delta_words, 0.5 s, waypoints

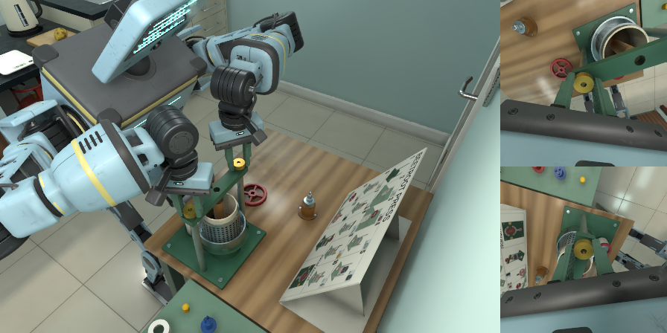R -140 562 456, 0 100 1, -99 0 11, 28. L -42 563 598, 0 100 0, -93 0 -37, 29. Base. Camera 1578, -2 69 72, 100 3 0

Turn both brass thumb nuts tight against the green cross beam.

R left 2 cw 62 close 28 L right 0 cw 62 close 28 B500500500
